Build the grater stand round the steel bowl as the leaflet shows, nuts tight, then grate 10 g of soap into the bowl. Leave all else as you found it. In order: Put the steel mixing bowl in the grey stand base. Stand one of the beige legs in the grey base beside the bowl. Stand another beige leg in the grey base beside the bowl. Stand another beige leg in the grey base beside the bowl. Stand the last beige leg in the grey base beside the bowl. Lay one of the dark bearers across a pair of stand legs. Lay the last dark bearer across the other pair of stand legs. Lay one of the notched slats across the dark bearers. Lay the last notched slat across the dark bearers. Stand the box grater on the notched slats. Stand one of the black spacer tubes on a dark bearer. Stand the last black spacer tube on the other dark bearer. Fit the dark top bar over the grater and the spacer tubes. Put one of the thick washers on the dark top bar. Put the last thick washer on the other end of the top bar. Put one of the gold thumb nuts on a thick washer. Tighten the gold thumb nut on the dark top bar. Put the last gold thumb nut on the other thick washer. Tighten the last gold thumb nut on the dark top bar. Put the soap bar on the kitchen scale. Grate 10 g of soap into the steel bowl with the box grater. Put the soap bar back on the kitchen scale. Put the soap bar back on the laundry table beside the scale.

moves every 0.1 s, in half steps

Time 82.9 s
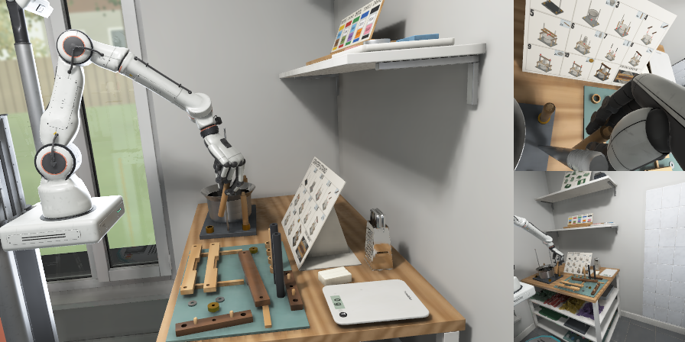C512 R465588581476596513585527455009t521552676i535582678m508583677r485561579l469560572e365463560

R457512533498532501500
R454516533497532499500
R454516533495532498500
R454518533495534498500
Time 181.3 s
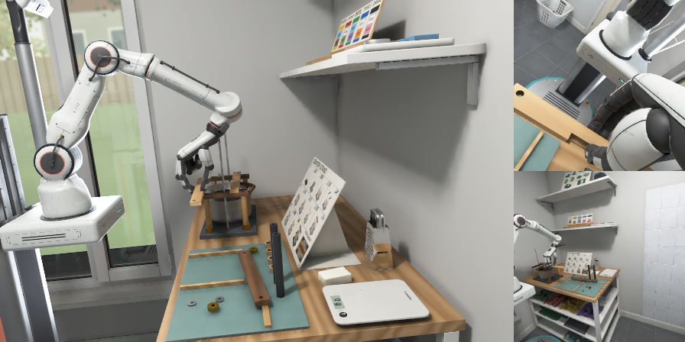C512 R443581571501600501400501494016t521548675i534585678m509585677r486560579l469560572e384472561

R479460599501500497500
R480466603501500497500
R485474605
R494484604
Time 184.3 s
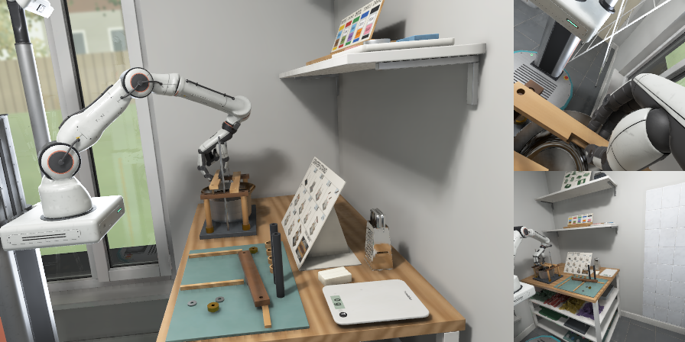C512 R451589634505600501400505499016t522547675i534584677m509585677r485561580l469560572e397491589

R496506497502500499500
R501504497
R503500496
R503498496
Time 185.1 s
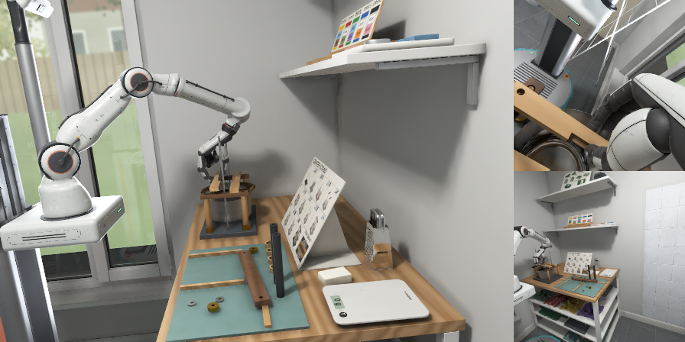C512 R451591634505600501400505499016t522547675i534584677m509585677r485561580l469560572e397491589

R491498500
R496498500
R500500500
R501504497
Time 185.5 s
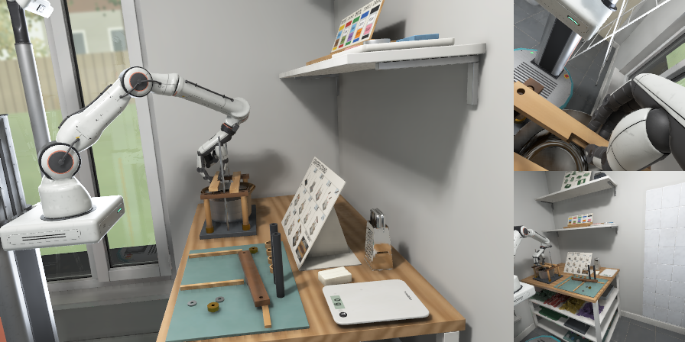C512 R451591634505600501400505499016t522547675i534584677m509585677r485561580l469560572e397491589

R501508497
R501510497
R499510498
hold
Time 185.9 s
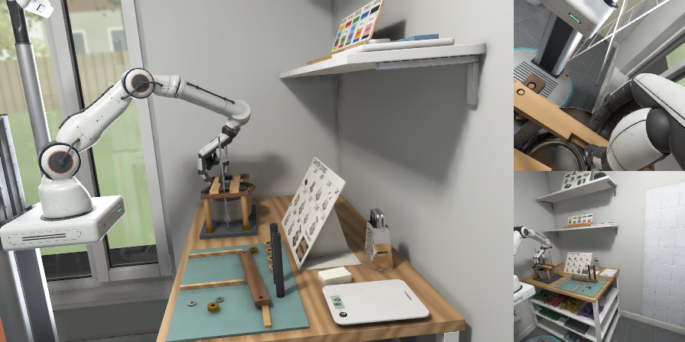C512 R451593634505600501400505499016t522547675i534584677m509585677r485561580l469560572e398492589

hold
R498500497
hold
Rt502522493i497488496m499488494
Rt501507498i499496499m500496498
Rt500499500i500501500m500501500
Rt500499500i501501500m500501500
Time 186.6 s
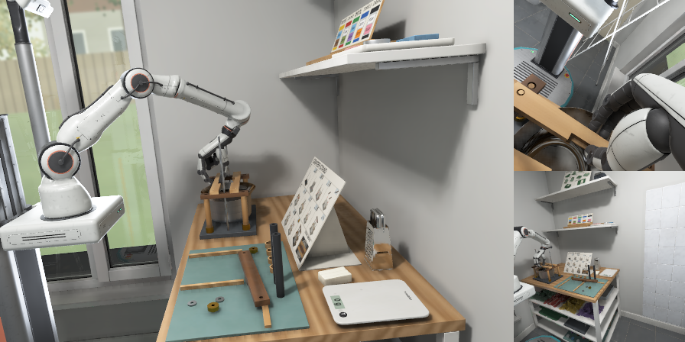C512 R451593634505600502400505499018t522546676i534585677m510586677r485561580l469560572e397492589

Rt500499500i500502500m500502500
Rt500498500i500502500m500502500
Rt500494500i500506500m500507500r500499502l500499502
Rt500490500i500509500m500509500r500500505
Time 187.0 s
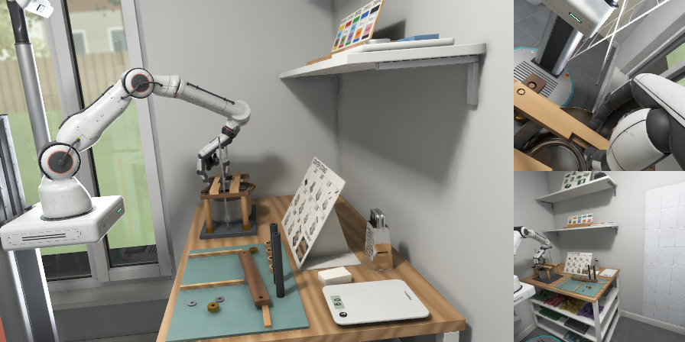C512 R451594634505600501400505499029t521541676i534591677m510592677r485560581l468559573e398492589

R499498498t500491501i500507501m500507501r500498505l501497507
Rt500496501i500504501r500497509l501499504
Rl501498507
Rt500501500m499501500r500499507l501499506
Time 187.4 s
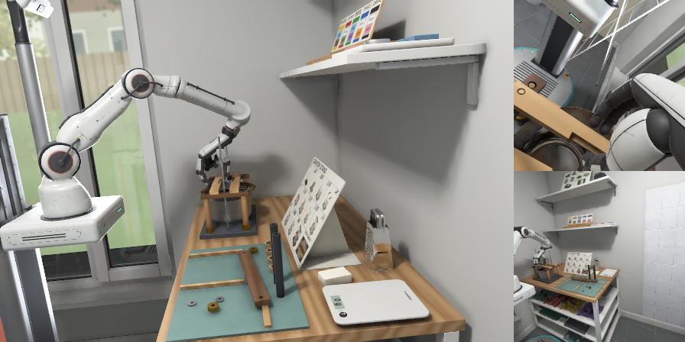C512 R451594634505600501400505499041t521535677i534597678m509597678r486557591l469556581e398492589

Rt500501500r500500503l501498504
R498496497r500500502l501500502
R498494497
R497488499
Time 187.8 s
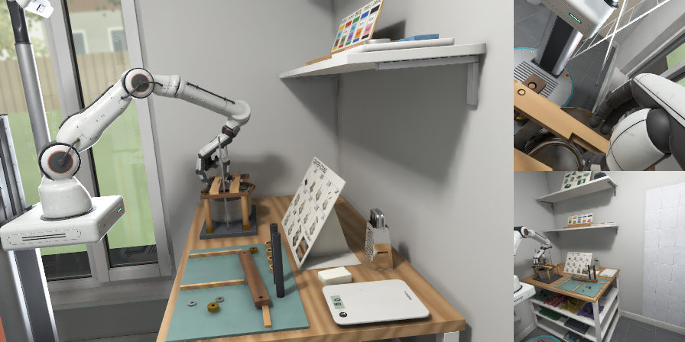C512 R451593634505600501400505499040t521536677i534597678m509597678r486557594l470556584e398492589

R497480499l500500501
R497466499
R498456497
R498462497
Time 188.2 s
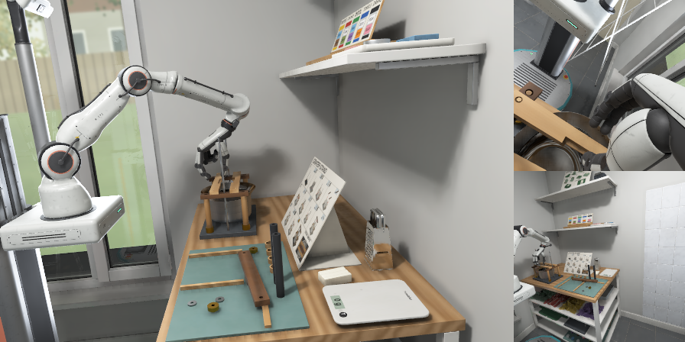C512 R451586634505600502400505499040t521536677i534597678m509597678r486557594l469555585e396490588

R498474497
hold
R499496498
hold
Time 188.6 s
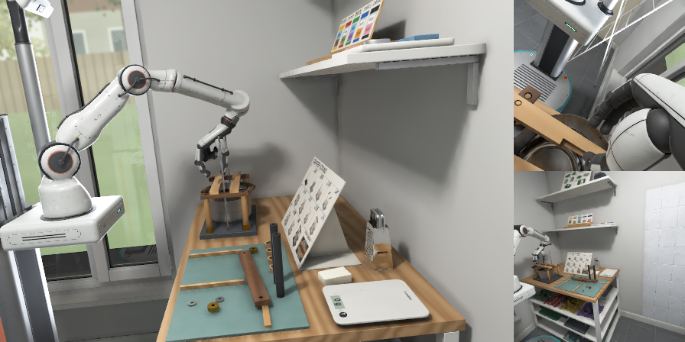C512 R451584634505600502400505499040t521536677i534597678m509597678r486557594l469555585e396489588

hold
R506490499
R518482499
R532470500
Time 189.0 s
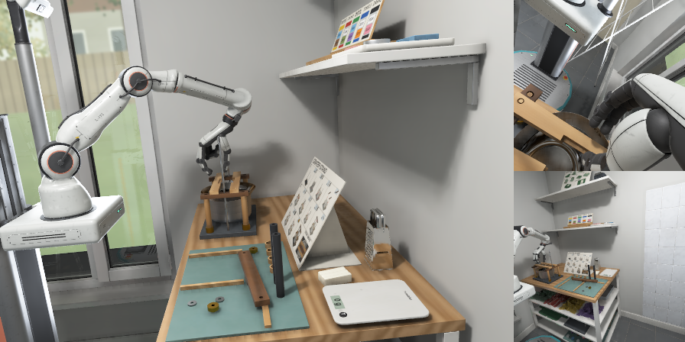C512 R454581634505600502400505499040t521536677i534597678m509597678r486557594l469555585e397490588

R544462501499498503500
R550456499
R546462500499500498500
R532470500501502497500
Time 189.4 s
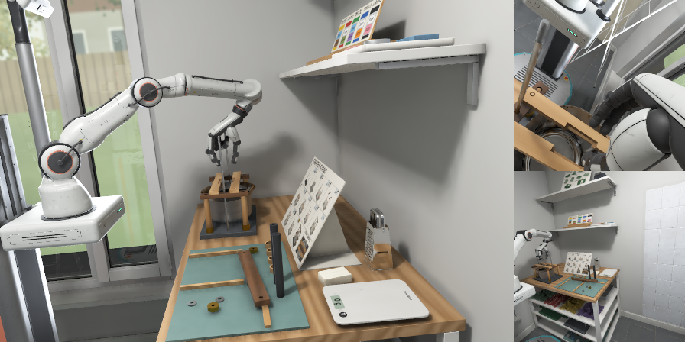C512 R465573635504600501400504499040t521536677i534597678m509597678r486557594l469555585e404500590

R516482500501502497500
R508490498
hold
hold
hold
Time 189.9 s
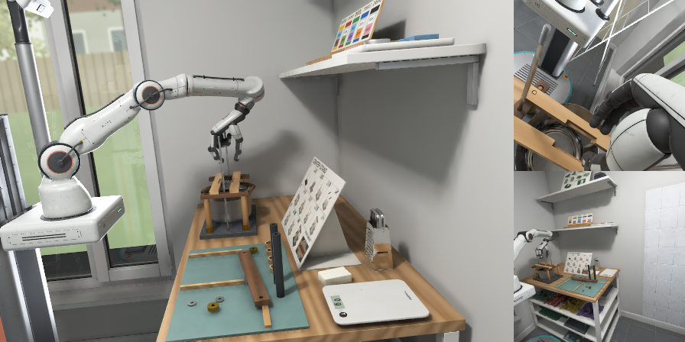C512 R466571635505600502400505499040t521536677i534597678m509597678r486557594l469555585e405502590

R497498499 B501500500
B505493500
B513480500
B520466500
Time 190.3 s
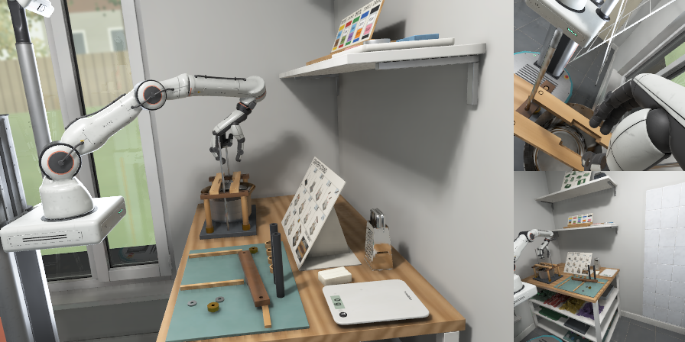C512 R468571632505600501400505499040t521536677i534597678m509597678r486557594l469555585e408502587

B526458500
B528455500
B525459501
B519469501
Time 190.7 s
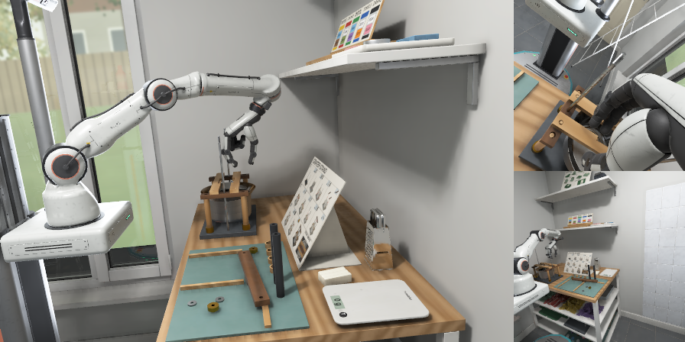C512 R482571613505600502400505499040t521536677i534597678m509597678r486557594l469555585e420502569

B511483500
hold
hold
hold
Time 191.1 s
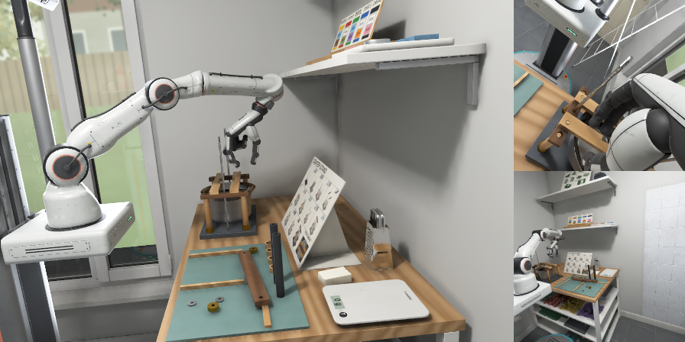C512 R484571610505600502400505499040t521536677i534597678m509597678r486557594l469555585e423502565

hold
hold
hold
hold
hold
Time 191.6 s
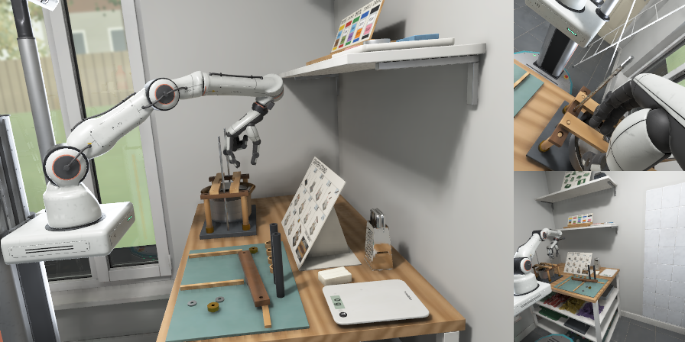C512 R484571610505600502400505499040t521536677i534597678m509597678r486557594l469555585e423502565

R507498492503496496500t500497500i500503500m500503500
R516500484503490494500t500498500m500502500
R529502470506484490500t500495500i500506500m500505500
R539504460509476488500t500498500i500502500m500502500
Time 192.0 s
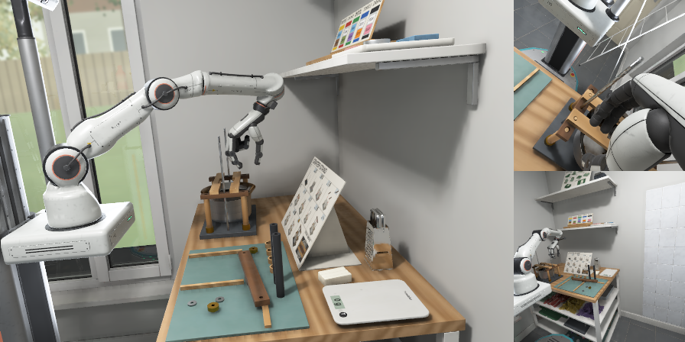C512 R488572607509599504401509492046t521533677i534600678m509600678r486557594l469555585e423501564

R543502451510470485500t500494500i500506500m500506500
R547502444507468484500t500498500i500502500m500502500
R544500443506466485500t500493500i500506500m500506500
R542502440507464487500t500498500i500501500m500501500
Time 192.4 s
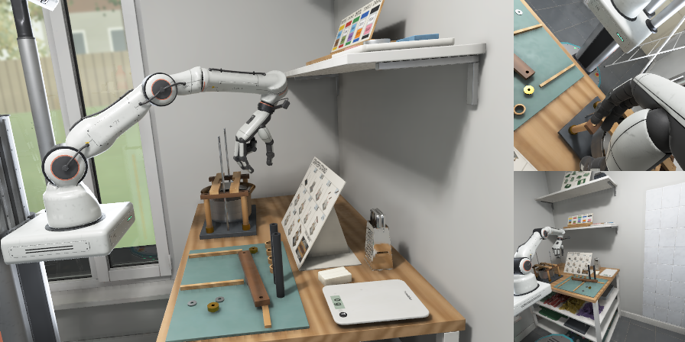C512 R499573596517598514407520470057t521528677i534606678m509606678r486557594l469555585e423498559

R538500437505464488500t500495500i500504500m500505500
R537500436505466488500
R538500437505466488500
R536500437503464489500
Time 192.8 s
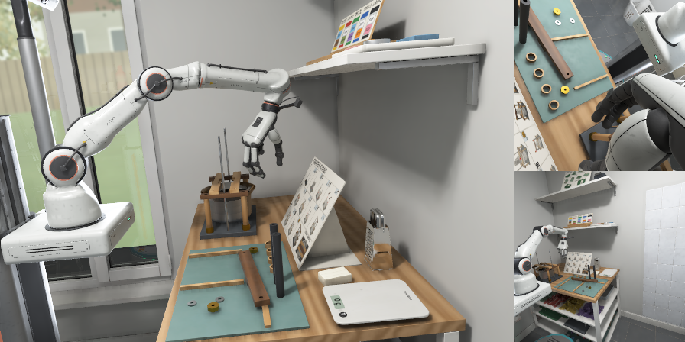C512 R508573583519595524420530447065t521523677i534609678m509610678r486557594l469555585e422494553

R533500436503464489500
R534500433503464489500
R534500433502466492500
R532498434502466492500
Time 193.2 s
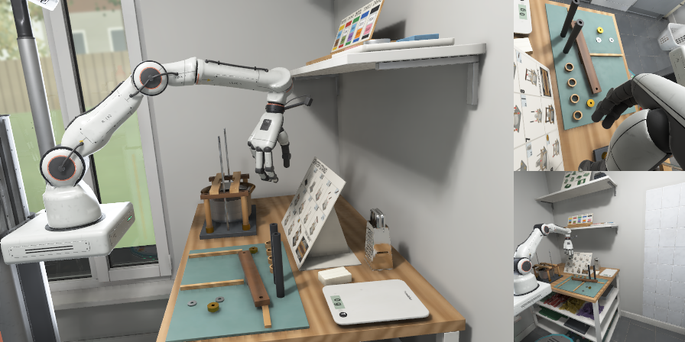C512 R515574570517593532440536429066t521523677i534609678m509610678r486557594l469555585e421490547

R532498434503466489500
R530498435503466489500
R531498432501464490500
R530498435503464489500
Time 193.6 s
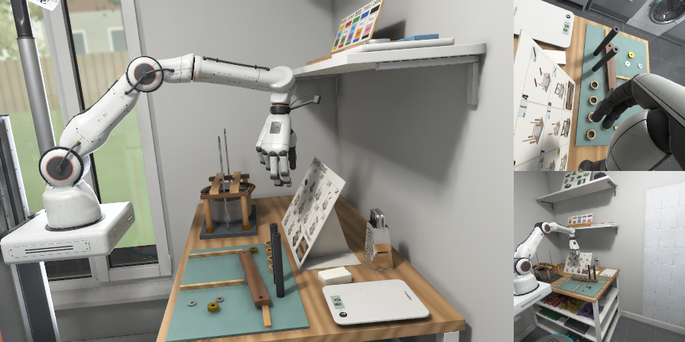C512 R522574556513591539464541416066t521523677i534609678m509611678r486557594l469555585e420487541

R530498435503466489500
R530496435503466489500
R528498436501466490500
R528498436500466488500
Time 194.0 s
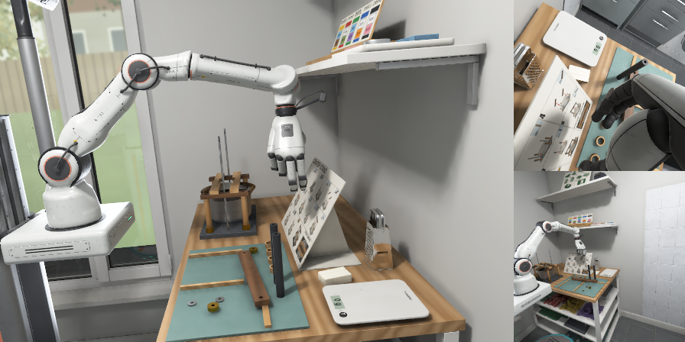C512 R529574542508589545491545411066t521523677i534609678m509611678r486557594l469555585e419486534

R530498440502466487500
R530498440502466487500
R530500442501466486500
R531500444502466483500
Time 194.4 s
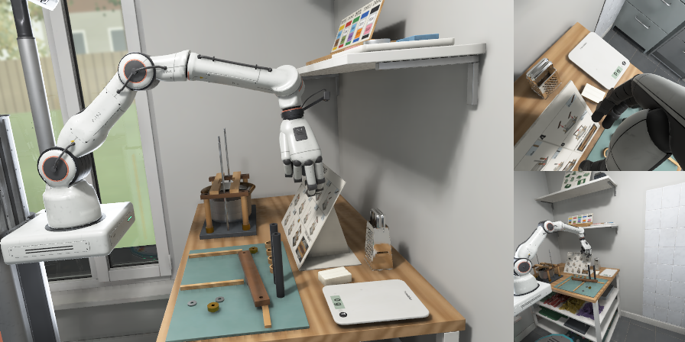C512 R535574529502588547519546413066t521523677i534609678m509611678r486557594l469555585e420486528

R532500446502468483500
R532500450500468484500
R535502455500468484500
R537504459499468482500
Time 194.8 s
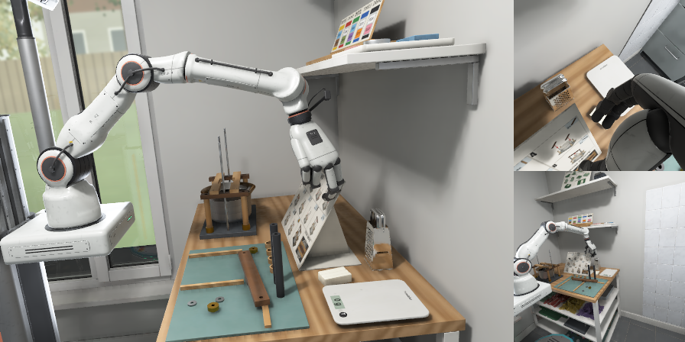C512 R542575518499588548546543422066t521523677i534609678m509611678r486557594l469555585e421488522

R536504462499468482500
R536506466500468479500
R538508470500470479500
R539510476499470478500
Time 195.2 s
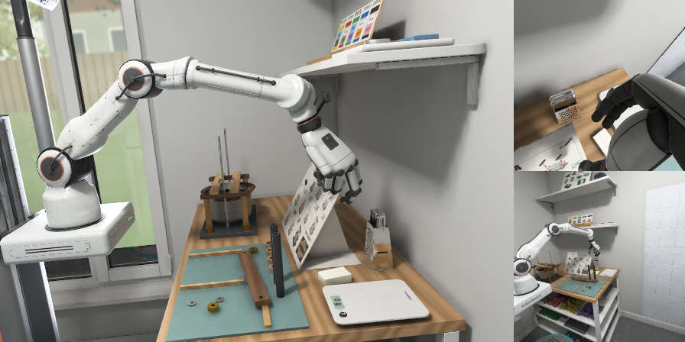C512 R550577511498588547568536436066t521523677i534609678m509611678r486557594l469555585e424492516

R541510479497470479500
R540510482497470479500
R539512487498472476500
R539514492497472474500
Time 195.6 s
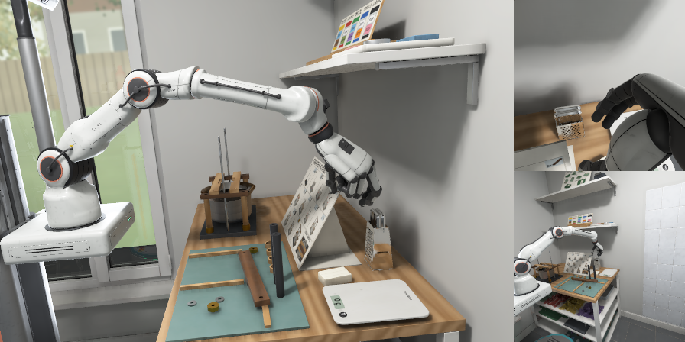C512 R559580506500590544586522455066t521523677i534609678m509611678r486557594l469555585e428499512

R538514499497472474500
R541516507497472474500
R540516514497474474500
R539516520497474474500
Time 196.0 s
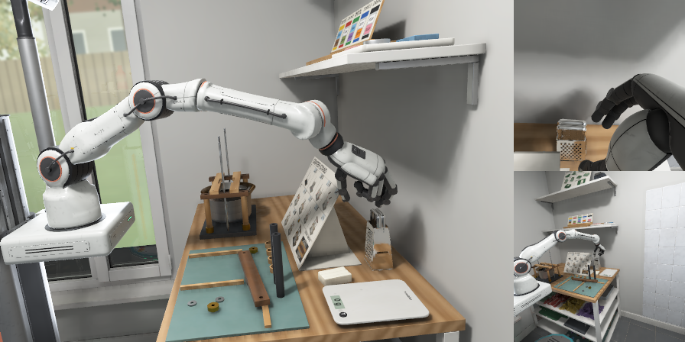C512 R569584507506591541597505475066t521523677i534609678m509611678r486557594l469555585e432506509

R536516528497474474500
R535518533496476472500
R532518537496476472500
R530516541495478475500
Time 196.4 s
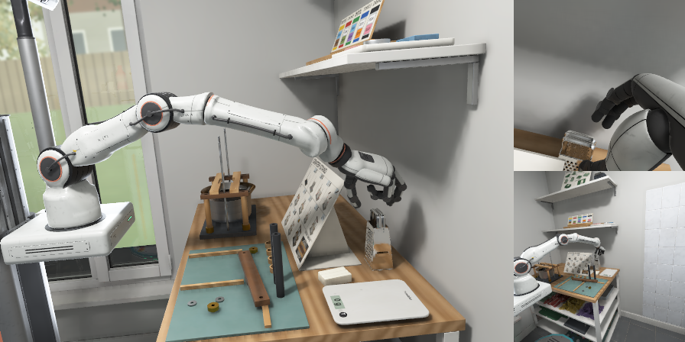C512 R577588512515591539599486495066t521523677i534609678m509611678r486557594l469555585e436514508

R525516541496480477500
R520514537497482479500
R510520522501488486500
R501520511502496492500
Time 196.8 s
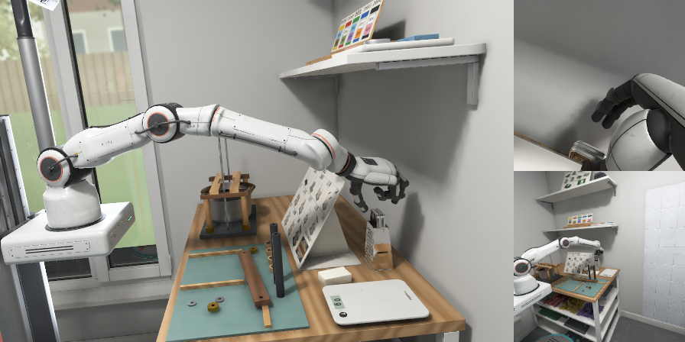C512 R582592519522590538596473509066t521523677i534609678m509611678r486557594l469555585e438521509

R497514504
R497502504502500499500
hold
hold
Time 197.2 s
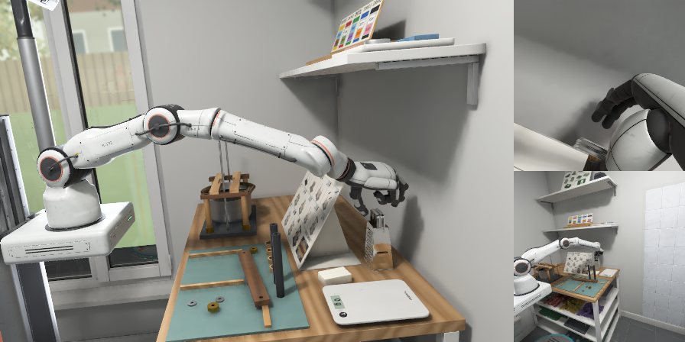C512 R582594519523589539595471509066t521523677i534609678m509611678r486557594l469555585e439522509

hold
hold
R497496502
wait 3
R497512499500504500500t501502500i500499500m500498500
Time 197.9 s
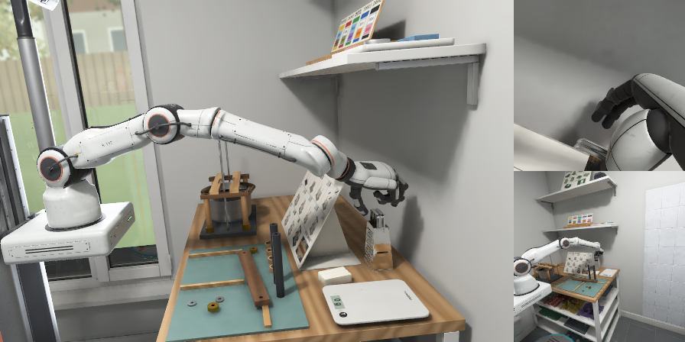C512 R582594520523589539595471509066t521523677i534609678m509611678r486557594l469555585e439521509

R497526499500508500500
R497538499
R497542499500504500500
R496548500
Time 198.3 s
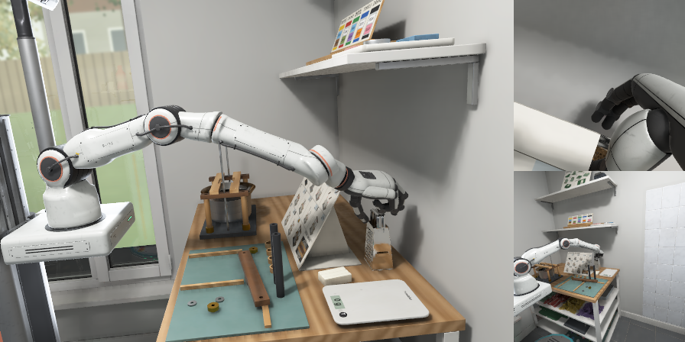C512 R582601519525589538596472505063t522525677i534609678m509609678r486557594l469555585e439523510

R494546501
R496538500
R495530498
R497516499
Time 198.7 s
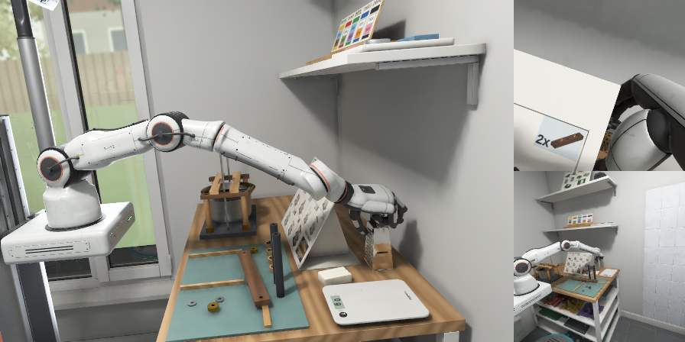C512 R581611519525589538596472505062t522525677i534609678m509609678r486557594l469555585e440527510

hold
hold
Rt500502500i500497500m500497500
Rt500505500i500494500m500495500
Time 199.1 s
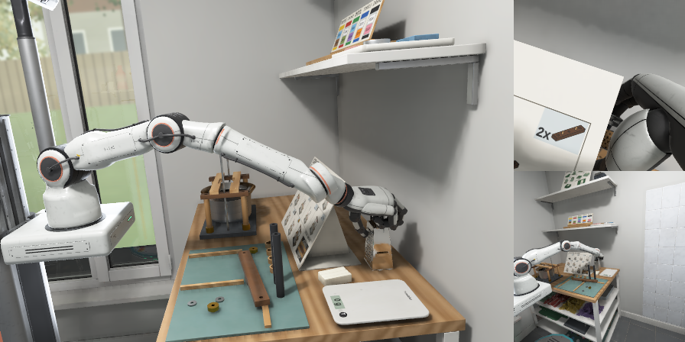C512 R582611519525589538596472504060t522526677i534607678m509607678r486557594l469555585e440528509

Rm500495500
Rt500504500i500494500m500495500
Rt500504500i500494500m500495500
Rt500499500i500494500m500495500
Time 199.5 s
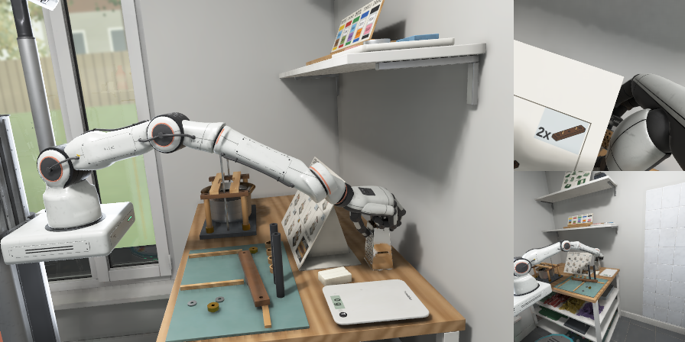C512 R581611519525589538596472504048t522530677i534599678m509600678r486557594l469555585e440527510

Ri500499500m500495500
Rm500495500
Rm500495500
Rt500502500i499498500m500499500
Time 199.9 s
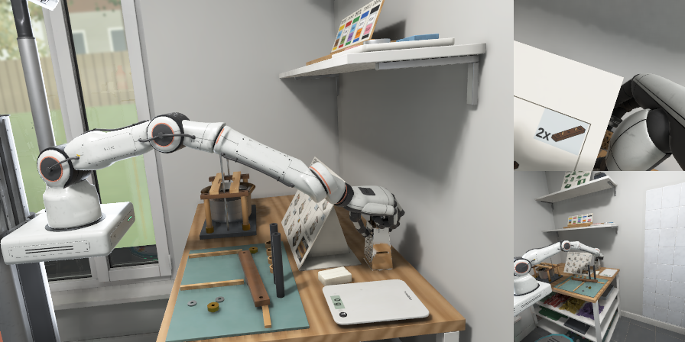C512 R582611519525589538596472504048t522528677i534599678m509595678r486557594l469555585e440527510

Rt501516497i499492498m500495497r500500498l501500498
Rt502529493i498486496m500489495r500500496l501501496
Rt503537490i498482495m500484494r500500496
Rr500500496l501501496
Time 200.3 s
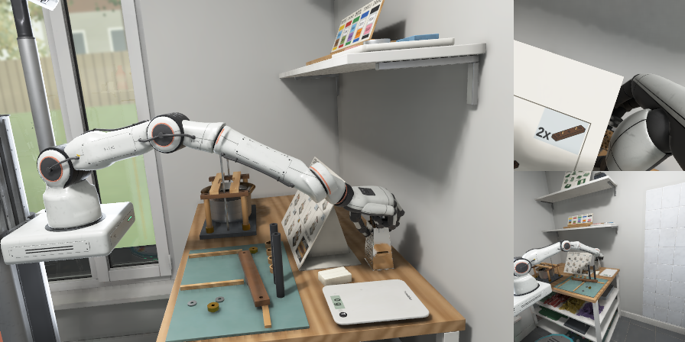C512 R581611519525589538596472504042t522532676i534596678m509594677r486557590l470556581e440527509

Rt503536490i498482495m499483494r500500496l501501497
Rr500501496l501501497
Rr500501496l500501497
R496496500
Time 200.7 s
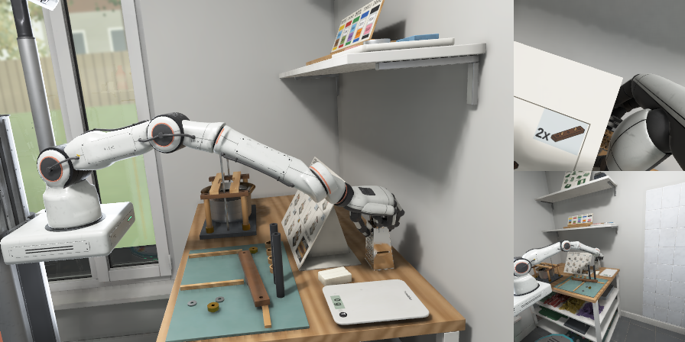C512 R581611519525589538596472504042t521531677i534596678m509594677r486558585l470558576e440527509

R496486500r500501496l500501497
R497470499
R498448497m499484494r500501497l500501497
R492436491498502501500r500502498
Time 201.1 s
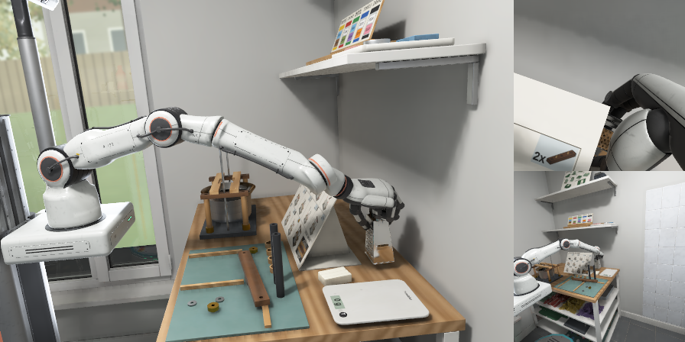C512 R581604519525589538596471504042t521531677i534596677m509594677r486559581l469559573e439524510

R475436468495506507500
R458438446492510511500r499502499
R445440434492512514500
R437442441493512516500
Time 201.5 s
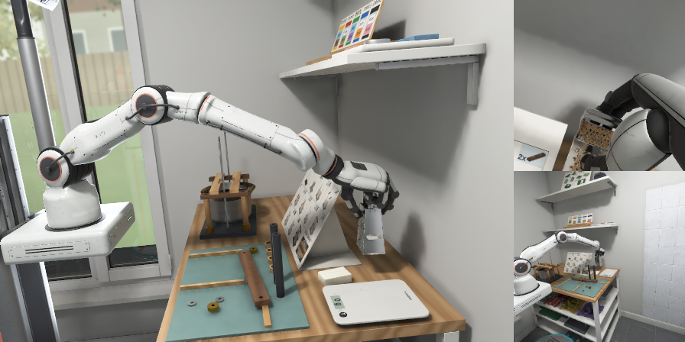C512 R572592507521592532598479497042t521531677i534595677m508594677r486561580l469559572e433508508

R430438448491514517500
R422436459488512516500
R416436485487510514500
R413440508488508516500
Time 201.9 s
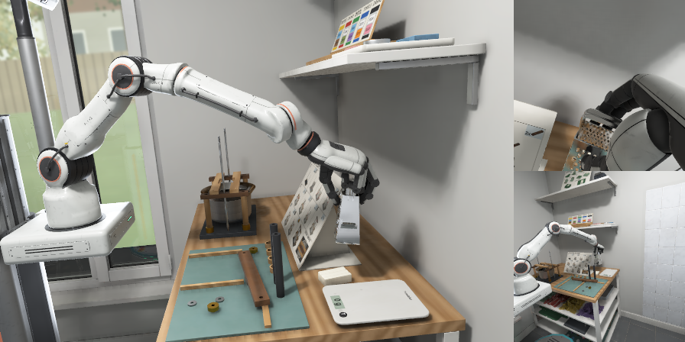C512 R555579500515596524599488489042t521531677i534595677m508594677r485561580l469559572e421489510

R414444534487506514500
R420450554489504513500
R427458571491502512500
R432464579494502510500
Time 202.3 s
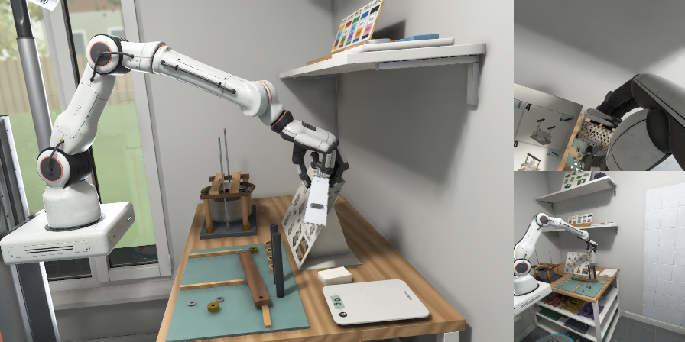C512 R538569512509598517599494485042t521531677i534595677m508594677r485561580l469559572e405474518

R439470587497502506500
R443474591498500505500
R447478594
R449480597
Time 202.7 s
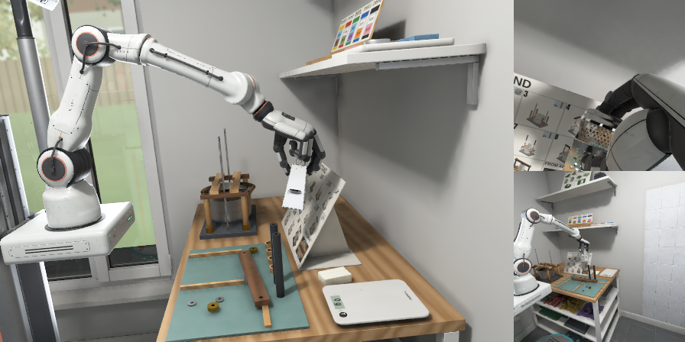C512 R527564532507599515599495484042t521531677i534595677m508594677r485561580l469559572e393467526

R449480597501500502500
R449482597
R449484597503498501500
R451488594
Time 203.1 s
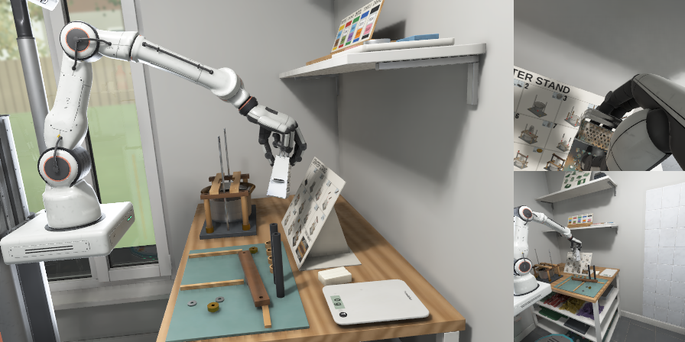C512 R517560553508598516599495484042t521531677i534595677m508594677r485561580l469559572e383463531

R450488595503496498500t505537489i498483496m500485495r500501499
R448488596503496498500
R448488596503496498500
R447490594503496498500
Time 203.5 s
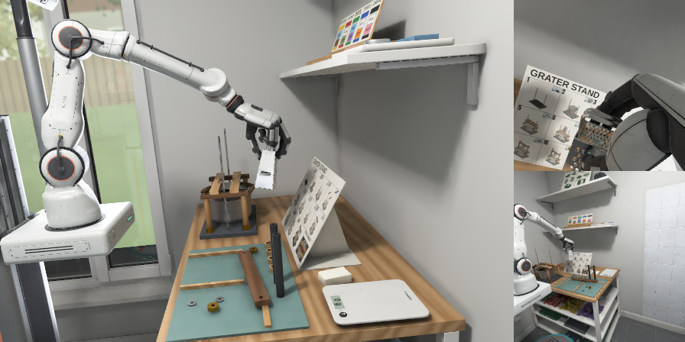C512 R506558574510598518599492486042t521532676i534596678m509594678r486561579l469559572e375461534

R445492595505496497500
R445492590505496497500
R444494589507494496500
R443494591507492496500
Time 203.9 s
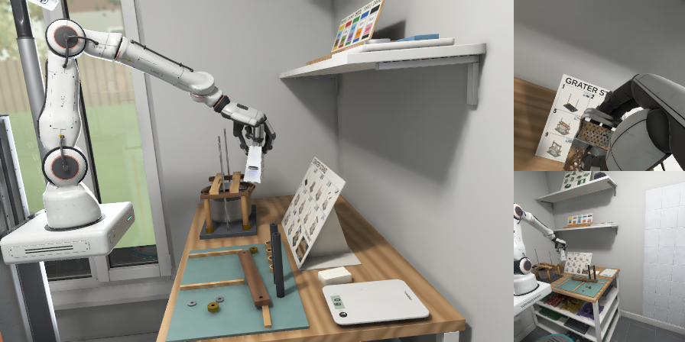C512 R495557594513597521599489489042t522532676i534596678m509594678r486561579l469559572e369459535

R441496588506492494500
R440496586508492493500
R437498584509492495500
R436498582510492494500
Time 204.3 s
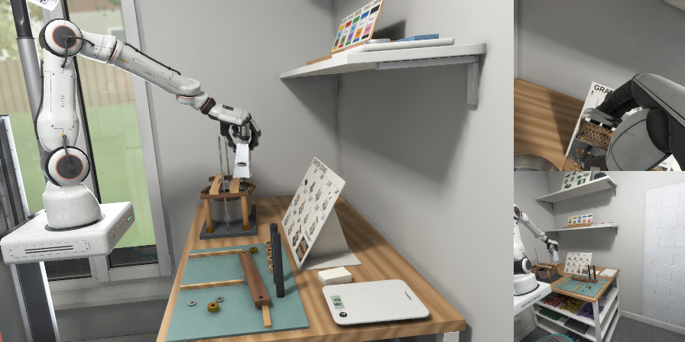C512 R483556614517595527599484494042t522532676i534596678m509594678r486561579l469559572e365459536

R435498573510492494500
R434500567510490494500
R435500557510490494500
R436504550511490496500
